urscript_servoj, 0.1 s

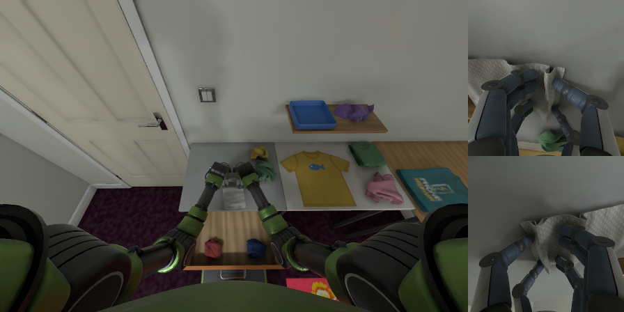R joints -23 7 85 -10 -56 -152, 530 -27 818, -6 12 -99, -100 -1 6, 37, tips 0 -27 144, 12 28 145, -12 27 145. L joints -21 6 86 -10 -56 -152, 529 43 818, -6 -12 -99, 100 2 -6, 22, tips 0 18 141, 12 -22 144, -12 -20 144. Torso joints 697. Base. Head 0 55. Camera 106 0 1692, 57 0 -82, 0 -100 0
servoj([-0.4036, 0.1161, 1.4867, -0.1753, -0.9724, -2.6513]) # right
rq_move(180) # right
set_thumb([0.000, -0.027, 0.144]) # right
set_index([0.012, 0.028, 0.145]) # right
set_middle([-0.012, 0.027, 0.145]) # right
servoj([-0.3715, 0.0986, 1.5065, -0.1699, -0.9772, -2.6574]) # left
rq_move(211) # left
set_thumb([0.000, 0.018, 0.141]) # left
set_index([0.012, -0.022, 0.144]) # left
set_middle([-0.012, -0.020, 0.144]) # left
set_torso([0.697])
set_base([0.000, 0.000, 0.0000])
set_head([-0.0015, 0.9593])

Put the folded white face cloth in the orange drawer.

servoj([-0.4083, 0.1106, 1.4941, -0.1772, -0.9761, -2.6463]) # right
rq_move(194) # right
set_thumb([0.000, -0.024, 0.144]) # right
set_index([0.012, 0.023, 0.146]) # right
set_middle([-0.012, 0.023, 0.145]) # right
servoj([-0.3732, 0.0918, 1.5097, -0.1707, -0.9749, -2.6551]) # left
rq_move(142) # left
set_thumb([0.000, 0.038, 0.145]) # left
set_index([0.012, -0.035, 0.146]) # left
set_middle([-0.012, -0.035, 0.147]) # left
set_base([0.000, 0.000, 0.0001])
